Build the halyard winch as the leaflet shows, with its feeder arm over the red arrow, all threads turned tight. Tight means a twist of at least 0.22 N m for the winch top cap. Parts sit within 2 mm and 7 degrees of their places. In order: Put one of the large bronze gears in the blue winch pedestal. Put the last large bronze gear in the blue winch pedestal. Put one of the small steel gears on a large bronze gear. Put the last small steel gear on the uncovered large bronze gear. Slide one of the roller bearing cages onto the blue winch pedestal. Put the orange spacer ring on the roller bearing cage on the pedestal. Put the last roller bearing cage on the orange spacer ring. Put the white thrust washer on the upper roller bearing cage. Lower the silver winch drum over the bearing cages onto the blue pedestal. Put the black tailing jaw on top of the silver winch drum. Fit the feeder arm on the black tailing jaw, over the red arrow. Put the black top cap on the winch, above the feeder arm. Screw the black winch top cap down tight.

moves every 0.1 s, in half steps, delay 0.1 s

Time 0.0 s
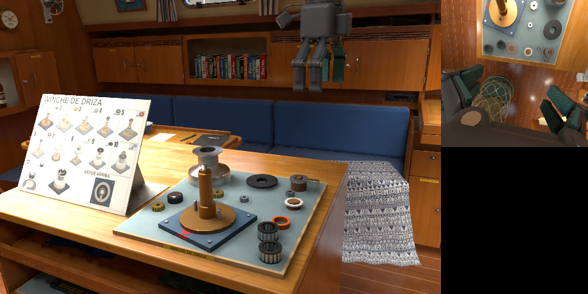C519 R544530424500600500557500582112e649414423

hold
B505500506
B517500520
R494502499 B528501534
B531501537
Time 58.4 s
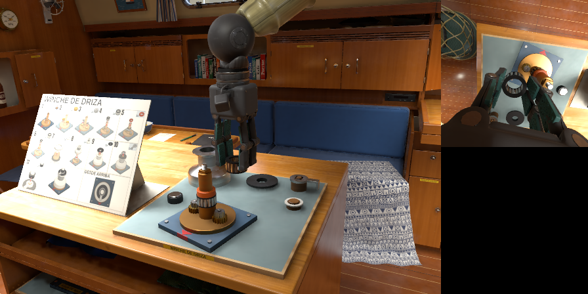C519 R500563423501600499418501557043e604451454

R433478531e464522486
R451490522e471518490
R469502513
R483510507
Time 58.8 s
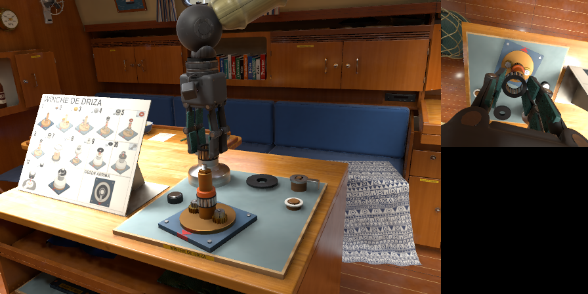C519 R487559429501600499418501557043e596456452

R493512501
R498506499
hold
hold
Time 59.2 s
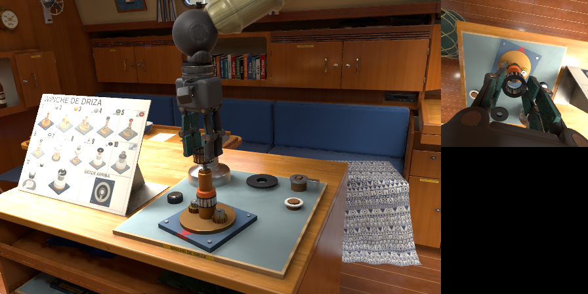C519 R486561430500600500418500557043e594457451

hold
R500500500
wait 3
R501514498
R503526499
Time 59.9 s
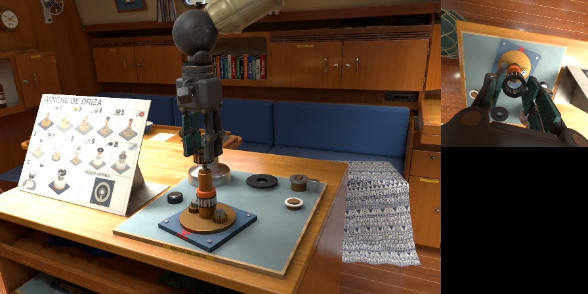C519 R486561430500600500418500557043e594457451

R501528498
R500522500
R500518500
R500516500
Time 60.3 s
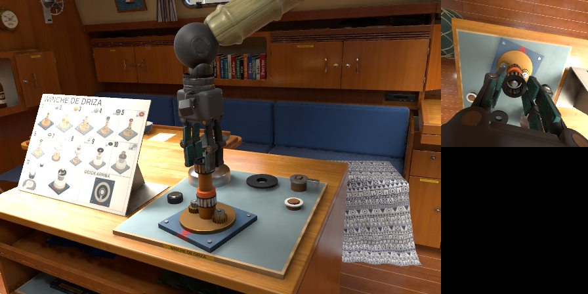C519 R486567430500600500418500557043e593459452

R501518498
R501522498
R501530498e491518504
R501534498e490522506
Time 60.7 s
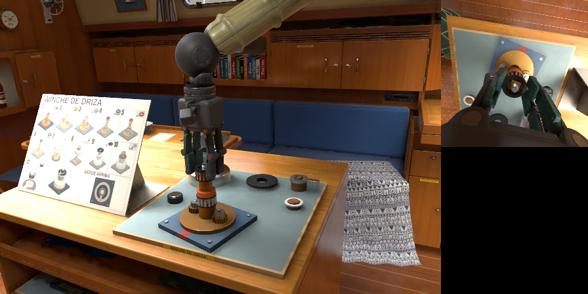C519 R486572430500600500418500557043e592461452

R501530498
R501520498
R501508498
hold
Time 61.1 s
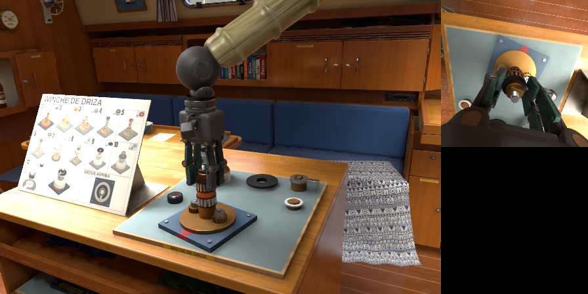C519 R486578430500600500418500557043e590464453

hold
R501502498500500500510
R501502498500500500508
hold
hold
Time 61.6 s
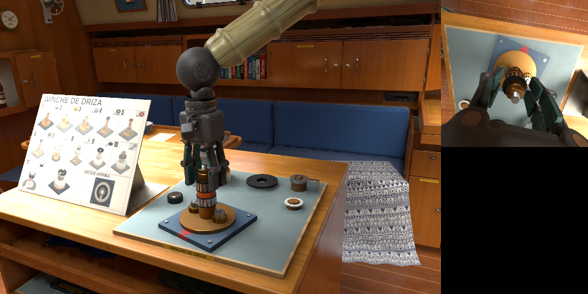C519 R486578430500600500418500557051e590465453

R500498500
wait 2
R500482500
R500460500
R501436498
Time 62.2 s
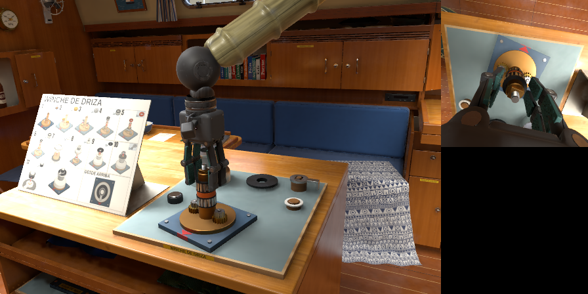C519 R486577430500600500418500557051e590464452

R506426501500498500505e524470501
R528436507e538470513
R552464518501496498500
R575498525500494500500
